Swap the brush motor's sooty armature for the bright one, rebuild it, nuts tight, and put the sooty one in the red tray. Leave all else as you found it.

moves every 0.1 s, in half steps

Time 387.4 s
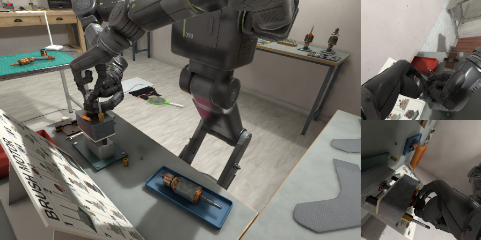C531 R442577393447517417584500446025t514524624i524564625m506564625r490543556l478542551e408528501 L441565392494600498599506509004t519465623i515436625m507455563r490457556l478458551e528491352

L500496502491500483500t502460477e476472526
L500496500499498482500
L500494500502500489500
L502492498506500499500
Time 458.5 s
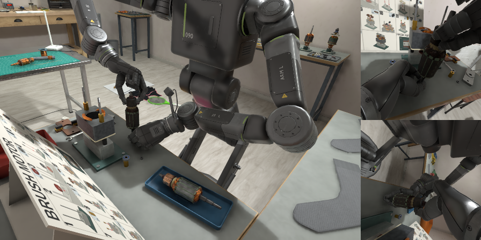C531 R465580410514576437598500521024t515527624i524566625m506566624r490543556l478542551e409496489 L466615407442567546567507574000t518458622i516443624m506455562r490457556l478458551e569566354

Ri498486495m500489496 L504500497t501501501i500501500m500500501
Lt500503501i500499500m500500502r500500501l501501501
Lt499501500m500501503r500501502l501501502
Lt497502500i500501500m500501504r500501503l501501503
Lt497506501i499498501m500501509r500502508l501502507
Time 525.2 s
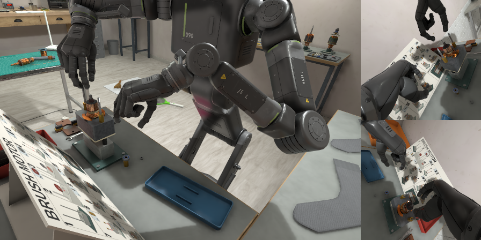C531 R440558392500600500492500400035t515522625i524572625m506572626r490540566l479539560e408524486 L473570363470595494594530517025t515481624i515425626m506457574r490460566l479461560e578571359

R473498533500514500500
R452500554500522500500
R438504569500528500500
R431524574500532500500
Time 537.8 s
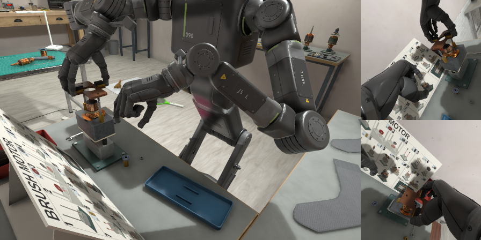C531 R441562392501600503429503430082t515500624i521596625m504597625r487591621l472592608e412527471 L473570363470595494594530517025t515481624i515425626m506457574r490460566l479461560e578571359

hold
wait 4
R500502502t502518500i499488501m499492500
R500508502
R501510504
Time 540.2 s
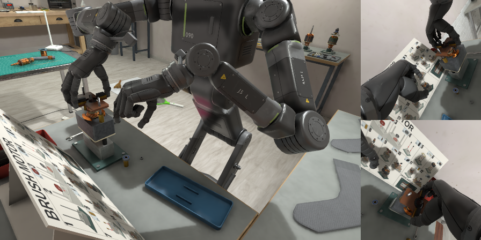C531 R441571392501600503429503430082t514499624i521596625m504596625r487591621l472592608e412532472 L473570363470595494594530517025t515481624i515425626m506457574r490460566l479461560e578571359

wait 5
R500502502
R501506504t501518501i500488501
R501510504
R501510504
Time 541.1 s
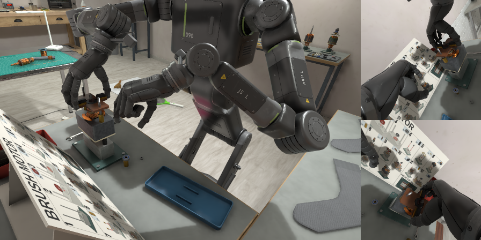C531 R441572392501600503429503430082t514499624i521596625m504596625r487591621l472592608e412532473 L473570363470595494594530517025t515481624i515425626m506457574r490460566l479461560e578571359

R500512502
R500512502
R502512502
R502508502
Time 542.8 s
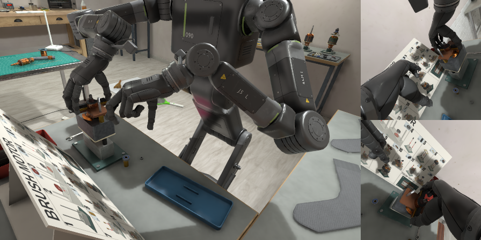C531 R441576392501600503429503430082t514499624i521596625m504596625r487591621l472592608e413534473 L473570363470595494594530517080t515505625i520400626m504422623r490460566l479461560e578571359

Li504494498m502472502
hold
Lt500501500
hold
hold
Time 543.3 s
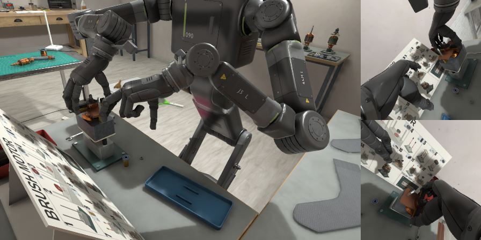C531 R441576392501600503429503430082t514499624i521596625m504596625r487591621l472592608e413534473 L473570363470595494594530517096t515512623i524395624m506394625r490460566l479461560e578571359

R500498502t501512501i499493501m500496500 L498512511501496494500t500489501i500508501m500505500
Rt500503500i500498500m500499500 L491528522503490483500t500484501i500514501m500511500
Rt500499500i500501500m500501500r500501500l500501500 L483548535508484472500t500484501i500515501m500513500
Rt500499500i500501500m500501500r500502500l500502499 L477562544509482468500t500486500i500513500m500513500
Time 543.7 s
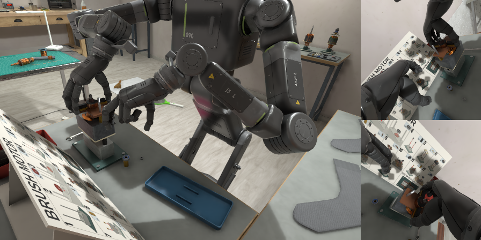C531 R441576392501600503429503430085t514497624i521597625m504598625r487591621l472593608e413534473 L472577368483598496595518525074t515496624i523409625m506406625r490460566l479461560e571573361

Rt500498500i500502500m500502500r500503500l500502499 L475578546509482466500t500487500i500513500m500513500
R501494504t500498500i500502500m500503500r500503500l500503499 L476586542505484471500t500488500i500512500m500512500
R503476504t500493500i500505500m500506500r500509500l500508497e497482496 L481588533503488481500t500489500i500512500m500512500
R502454502t501491499i500507499m500507500r500510500l499512494 L486584525502494489500t500492500i500505500m500512500
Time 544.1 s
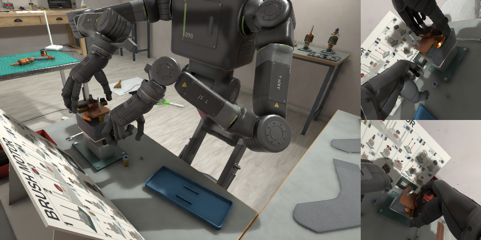C531 R441575392501600503429503430092t514494624i521601625m504601625r487596622l472595607e412533473 L468592375499600499594501534048t515483624i524423625m506419625r490460566l479461560e561578367

R502436500t501494499r500508500l499510495 L492566515t500498500i500505500m500505500
R500430502500498500500r500507500 L495548509t500499500m500504500
R490430514496492503500 L497524507i500502500m500501500
R475440532493482505500 L498508502t500492499i500504499m500505499r500500498l500499498
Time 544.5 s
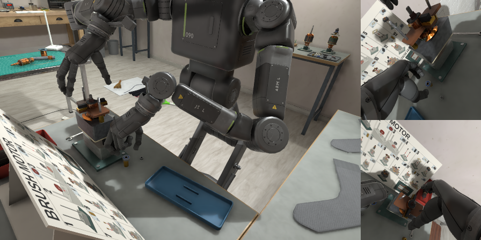C531 R439561393500600502431501427096t515488623i521606624m504606625r487607622l471604602e411527473 L466603377501600500594499535038t515480624i523428625m506427625r490460566l479461560e561581370

R450468557485470506500 Lt500501500i501500500m500499500r500501500l500499500
R433496577479460509500e481502671 Lt500493499i500504499m500504499r500500499l500500499
R422524593475454510500e499506711 Lt500502501i500499501m500499501r500500501l500500501
R422536597476452512500
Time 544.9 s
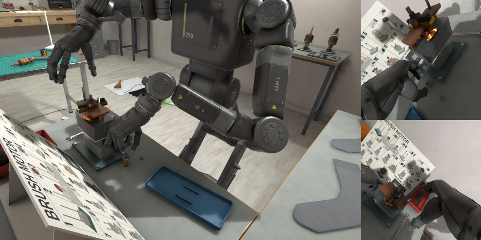C531 R426561408495599487454487412096t515488623i521606624m504606625r487607622l471605602e408526502 L466603377501600499594499535032t515476624i524430625m506429625r490460566l479461559e562581370

R426544595477454510500 L502498502
R431542588477456510500 Li500499500
R442534570481464509500
R457522549485474506500
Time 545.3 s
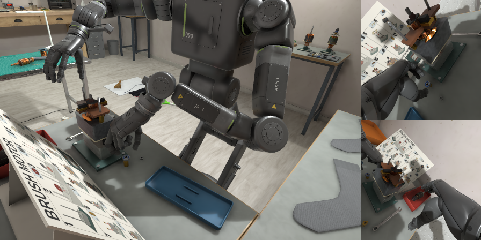C531 R413569423494596473480472406096t515488623i521606624m504606625r487607622l471605602e417523535 L466603377501600499594500535036t515478625i524428626m506428625r490460566l479461560e562581370

R477510524490486504500
R491502507
hold
hold
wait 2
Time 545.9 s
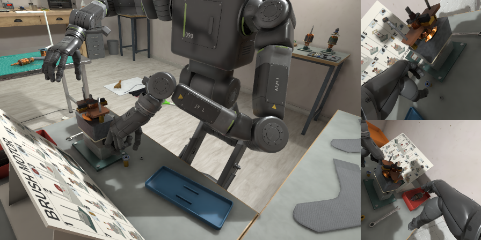C531 R411570425495595469484469406096t515488623i521606624m504606625r487607622l471605602e419522540 L466603377501600499594499535036t515478625i524428626m506428625r490460566l479461560e562581370

hold
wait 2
R503498495 L502498498
hold
hold
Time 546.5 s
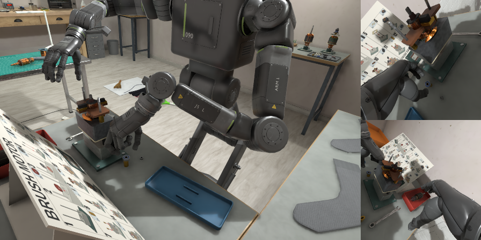C531 R411570425495595470484469406096t515488623i521606624m504606625r487607622l471605602e419522540 L466603377501600499594499535036t515478625i524428626m506428625r490460566l479461560e562581370

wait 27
L504514497
L504528497
L504536497
L502532498
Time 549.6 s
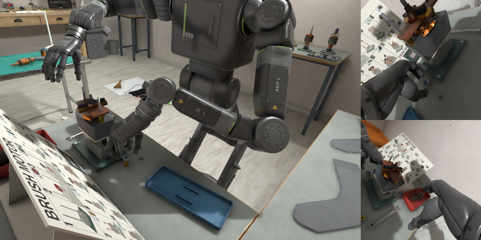C531 R411570425495595470484469406096t515488623i521606624m504606625r487607622l471605602e419522540 L466607377501600499594499535036t515478625i524428626m506428625r490460566l479461560e563582371

L502528500
L502520500
hold
L502502500
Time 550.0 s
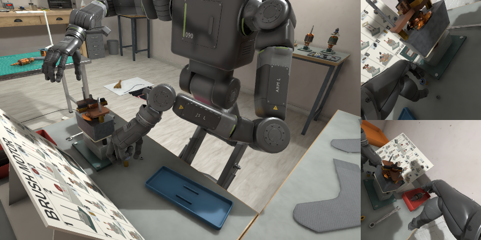C531 R411570425495595470484469406096t515488623i521606624m504606625r487607622l471605602e419522540 L466611377501600499594499535036t515478625i524428626m506428625r490460566l479461560e564583373

L502500500
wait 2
Lt500499500i500501500m500501500
Lt500494500i500506500m500505500
hold
Lt500494500i500506500m500505500
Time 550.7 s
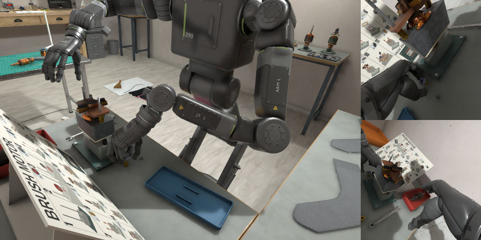C531 R411570425495595470484469406096t515488623i521606624m504606625r487607622l471605602e419522540 L466612377501600499594499535027t515474625i524432626m506431625r490460566l479461560e565583373

Lt500495500i500506500m500505500
Lt500495500i500506500m500505500
Lt500495500i500506500m500505500
Lt499500500i500501500m500505500
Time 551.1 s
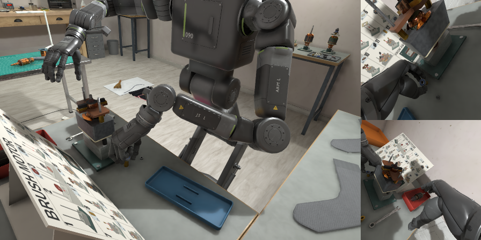C531 R411570425495595470484469406096t515488623i521606624m504606625r487607622l471605602e419522540 L466612377501600499594499535018t515470625i524438626m506436626r490460566l479461560e565583373

Lm500506499
Lt500495499i499504499m500501499
Lt501489498i499506499m500501499r500500499l500500499
Lt501489497r500500497l500500497
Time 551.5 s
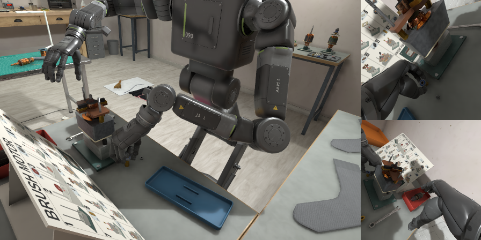C531 R411570425495595470484469406096t515488623i521606624m504606625r487607622l471605602e419522540 L466612377501600499594499535016t515469625i524439626m506439625r490460566l479461560e565583373

Lt501490497i499506498m500503499l501500497
Lr500500497
Li499507497m500504498r500500497l501499498
Li499507498l500500498
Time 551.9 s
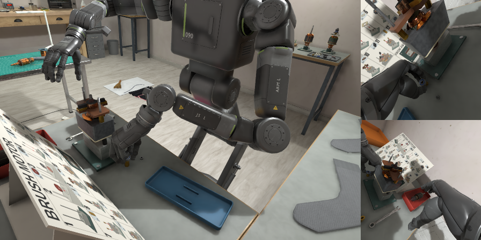C531 R411570425495595470484469406096t515488623i521606624m504606625r487607622l471605602e419522540 L466612377501600499594499535015t515468624i524439626m506439625r490460562l479460556e565583373

Lt502490497r500500497l500500498
Lt502489497r500500497l500500498
hold
Lr500499497l500499498
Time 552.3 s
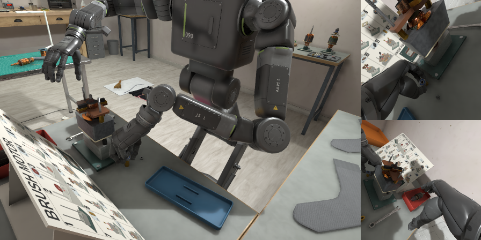C531 R411570425495595470484469406096t515488623i521606624m504606625r487607622l471605602e419522540 L466612377501600499594499535014t515468624i524439626m506439625r490460559l479460554e565583373

hold
hold
L502488498m500503499r499499499l500499499
L502476498
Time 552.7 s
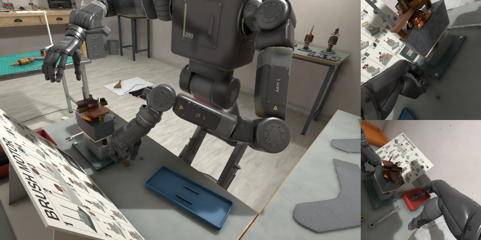C531 R411570425495595470484469406096t515488623i521606624m504606625r487607622l471605602e419522540 L466612377501600499594499535014t515468624i524439626m506439625r490459557l479459552e564583372

L502452498
L502430498r500498499l500500499
L502406498500502500500
L502390498
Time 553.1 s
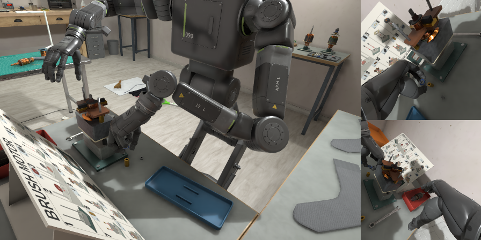C531 R411570425495595470484469406096t515488623i521606624m504606625r487607622l471605602e419522540 L467599376501600499594500535015t515468624i524439626m506439625r490457556l478458551e561580369

L502382498500504500500
L504380497t502489497i498508497
L502380498e442450465
L498382500500504500500t503488497m500504499
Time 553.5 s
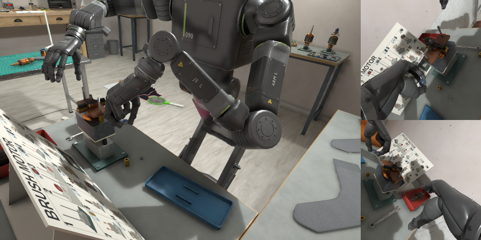C531 R411570425495595470484469406096t515488623i521606624m504606625r487607622l471605602e419522540 L467576376500600499594500533014t515468624i524439626m506439625r490457556l478458551e551572363

L476394512500510500500m500504498
L450414532502518500500t502487496e416434481
L425446548502524498500i499509497e416436491
L410472557500526500500e424436496
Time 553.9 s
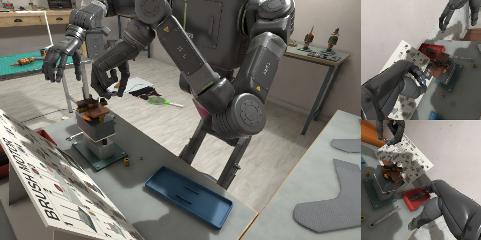C531 R411570425495595470484469406096t515488623i521606624m504606625r487607622l471605602e419522540 L458559381501600499597499523014t516468624i524439626m506439625r490457556l478458551e535560359

L408496559500524500500e439438496
L415512552500518502500e454436491
L443530533500510502500e477462494
L472540515
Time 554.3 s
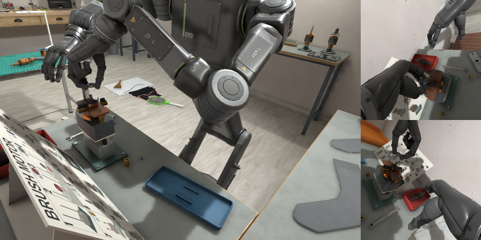C531 R411570425495595470484469406096t515488623i521606624m504606625r487607622l471605602e419522539 L441561391501600499599499510014t515468624i525439626m506439625r490457556l478458551e525549358

L496532501
L504516497
hold
hold
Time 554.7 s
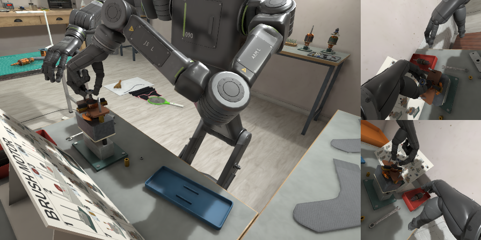C531 R411570425495595470484469406096t515488623i521606624m504606625r487607622l471605602e419522539 L440565391501600499599499510014t515468624i525439626m506439625r490457556l478458551e526551359

hold
hold
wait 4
L504498501
hold
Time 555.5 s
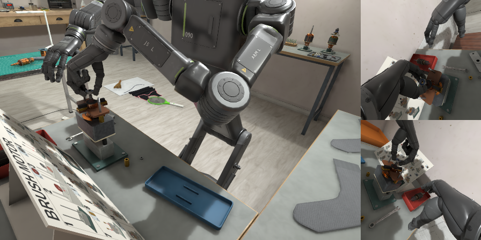C531 R411570425495595470484469406096t515488623i521606624m504606625r487607622l471605602e419522539 L440565391501600499599499510014t515468624i525439626m506439625r490457556l478458551e526551359

hold
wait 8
L502500502
L502504502
L504506501
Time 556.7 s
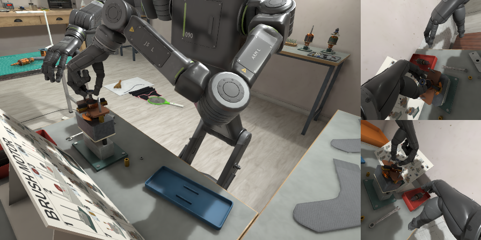C531 R411570425495595470484469406096t515488623i521606624m504606625r487607622l471605602e419522539 L440566392501600499599499510014t515468624i525439626m506439625r490457556l478458551e526551359

L504506499
hold
Lt503488497i497510497m500503500
hold
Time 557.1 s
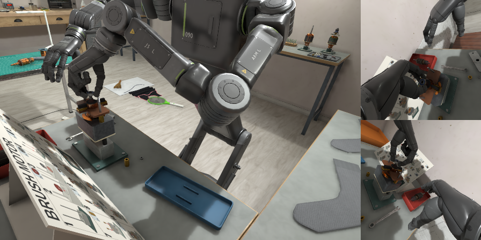C531 R411570425495595470484469406096t515488623i521606624m504606625r487607622l471605602e419522539 L441566392501600499600500510014t516468624i525439626m506439625r490457556l478458551e527551359

L504500499
L504500501
hold
L502500502
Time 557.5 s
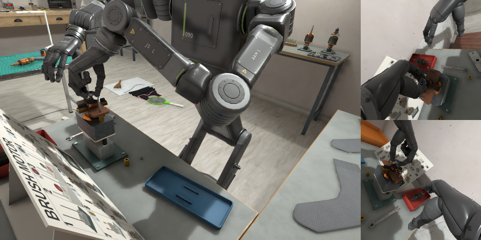C531 R411570425495595470484469406096t515488623i521606624m504606625r487607622l471605602e419522539 L441566392501600499599500510014t516468625i524439626m507439626r490457556l478458551e527552359

hold
L500500500
hold
L502500498
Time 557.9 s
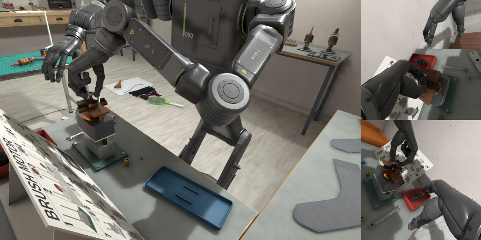C531 R411570425495595470484469406096t515488623i521606624m504606625r487607622l471605602e419522539 L440567392501600499599499510014t516468625i524439626m507440626r490457556l478458551e527552359

hold
Lt501487497
L504498499
hold
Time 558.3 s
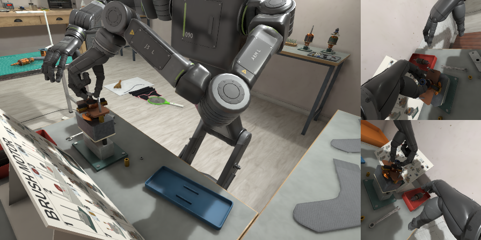C531 R411570425495595470484469406096t515488623i521606624m504606625r487607622l471605602e419522539 L440567392501600499600499510013t515468625i524439626m507440625r490457556l478458551e527552359

hold
hold
hold
hold
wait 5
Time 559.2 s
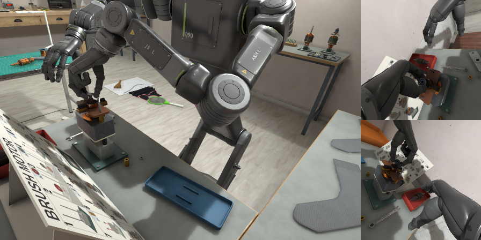C531 R411570425495595470484469406096t515488623i521606624m504606625r487607622l471605602e419522539 L441567392501600499599499510013t515468625i524439626m507441625r490457556l478458551e527552359

hold
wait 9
Lt504488496
hold
hold
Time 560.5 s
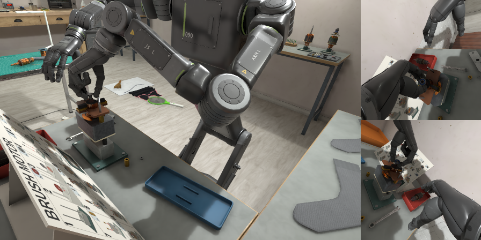C531 R411570425495595470484469406096t515488623i521606624m504606625r487607622l471605602e419522539 L441567392501600499599499510013t516467624i524439626m506441625r490457556l478458551e527552359

hold
hold
hold
hold
Lt502491498i499508498
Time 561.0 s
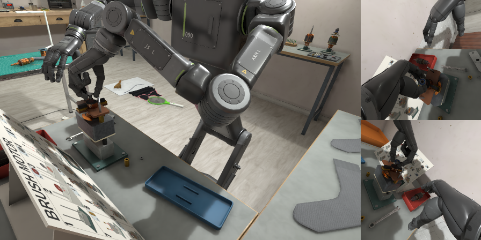C531 R411570425495595470484469406096t515488623i521606624m504606625r487607622l471605602e419522539 L441567392501600499599499510013t516467624i524439626m506441625r490457556l478458551e527552359

Lt501497499i500503499m500500499
Lt500501500i500499500m500499500
Lt500501500m500498500
Lt500502500i499498500m500497501
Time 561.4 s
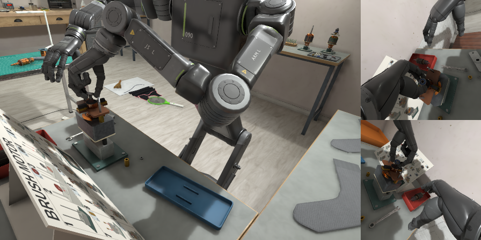C531 R411570425495595470484469406096t515488623i521606624m504606625r487607622l471605602e419522539 L441567392501600499599499510016t515469625i524437626m506440625r490457556l478458551e527552359

Lt500502500i499498500
Lt500506500i500494499m500494500r500501501l500501501
Lt500508500i500492499m500491500r500501502
Lt500506500r500502506l501502505
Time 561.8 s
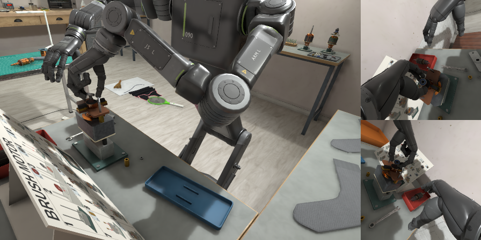C531 R411570425495595470484469406096t515488623i521606624m504606625r487607622l471605602e419522539 L441567392501600499599499510027t515474625i524432625m507434625r490458557l478459551e527552359

Li500497500m500495500r500501504l501501504
Lr500503504
Lr500501505l500500502
hold
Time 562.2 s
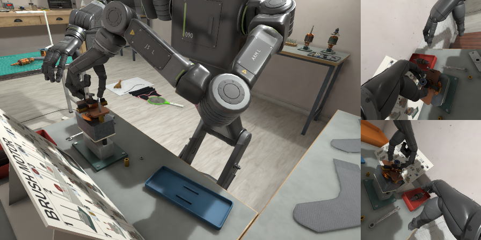C531 R411570425495595470484469406096t515488623i521606624m504606625r487607622l471605602e419522539 L441567392501600499599499510034t515477625i524429625m507429625r490460563l478460556e527552359

Ll500500502
L502496502
L502490502r500500501l500500502
L500482502
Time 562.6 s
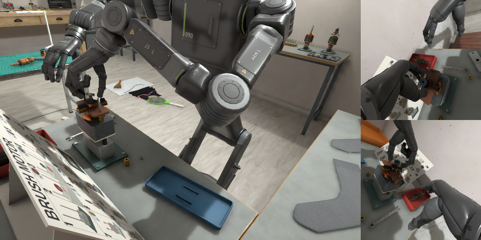C531 R411570425495595470484469406096t515488623i521606624m504606625r487607622l471605602e419522539 L441567392501600499599499510034t515477625i524429625m507429625r490460566l478460558e527552359

L500478502
L498480502l501500501
L500486500
hold
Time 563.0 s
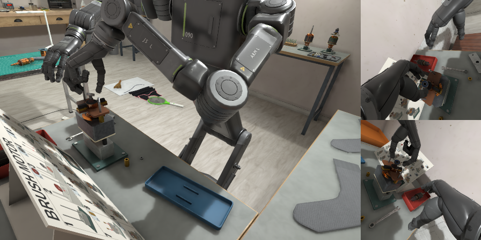C531 R411570425495595470484469406096t515488623i521606624m504606625r487607622l471605602e419522539 L440563392501600499599499510034t515477625i524429625m507429625r490460566l479461559e525550359

hold
hold
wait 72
L504488501t500494500i500505500m500505500
L504478501496496503500t500489500i500511500m500511500
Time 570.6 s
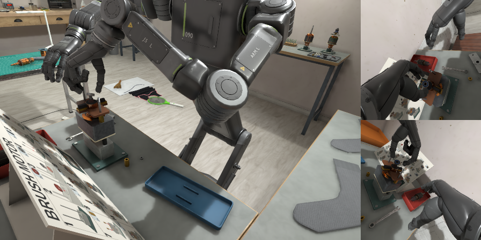C531 R411570425495595470484469406096t515488623i521606624m504606625r487607622l471605602e419522539 L440563392501600499599499510032t515476625i524430625m507430625r490460566l479461559e525549359

L503480504490492504500t500487500i500512500m500512500
L503492506485486504500t500495499i500503499m500502499
L505500507483482505500t502481493i498510497m499509496r500500498l500500499
L506500509483482505500t500497500i500504500m500504500r500499500l500501500
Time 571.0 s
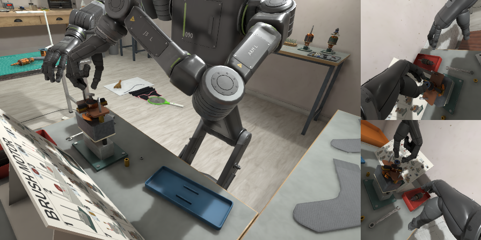C531 R411570425495595470484469406096t515488623i521606624m504606625r487607622l471605602e419522539 L440561393499600491598503518009t516463623i523440625m506440624r490460566l479461559e523548360

L504500510483482505500t501488496i499507498m500507498r500500499l500500499e482478503
L503500508481482505500t502478489i498512495m499511495r500500497l500500498e481466497
L505500505481482505500t499505502i500498501m500498501r500500501l500500501e480470501
L505502507483484505500t500503501i500500501m500499501r500499498l500500498
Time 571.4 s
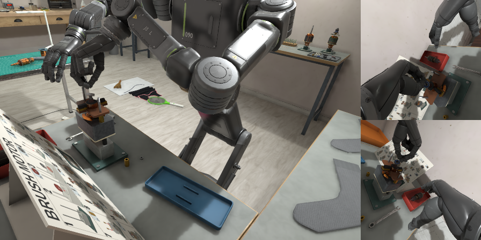C531 R411570425495595470484469406096t515488623i521606624m504606625r487607622l471605602e419522539 L440561394497597478595510529000t515454621i523445624m505447622r490460564l479461558e519543360

L503502508483484505500t500509504i501497502m501496503r500500502l500500502
L503502508481482505500i501499501
L503500508481482505500
L503500508483482505500
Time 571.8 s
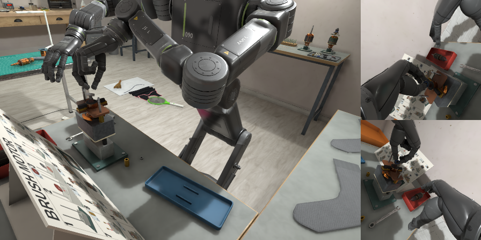C531 R411570425495595470484469406096t515488623i521606624m504606625r487607622l471605602e419522539 L440562395497594465591517539004t515462625i524443626m506443625r490460566l478461560e515542363

L503500508483484505500
L505502505485484504500
L505500503490490502500
hold
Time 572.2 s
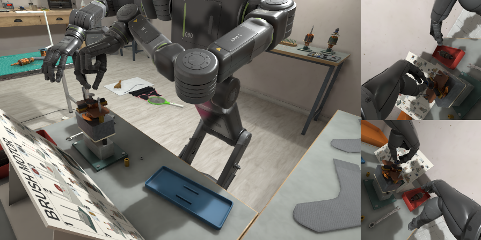C531 R411570425495595470484469406096t515488623i521606624m504606625r487607622l471605602e419522539 L441562395498590457586523545005t515463625i524443626m506443625r490460566l478461560e511541367

hold
hold
L502498500
hold
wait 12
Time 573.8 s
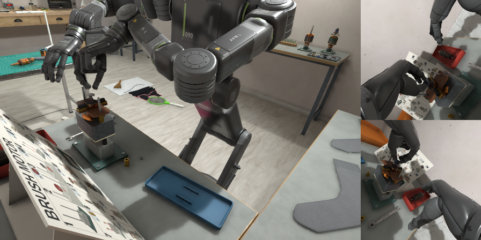C531 R411570425495595470484469406096t515488623i521606624m504606625r487607622l471605602e419522539 L441562396499590456586523545005t515463625i524443626m506443625r490460566l478461560e511541367

L504504497498500502500
L503508495
L505510493496500503500
L505508493
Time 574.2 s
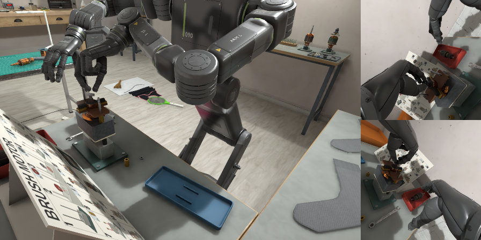C531 R411570425495595470484469406096t515488623i521606624m504606625r487607622l471605602e419522539 L441564395498589454586525545005t515463625i524443626m506443625r490460566l478461560e512542367

L503506495500500502500
L503504495504500501500
L503502495506500501500
L503502493510500498500
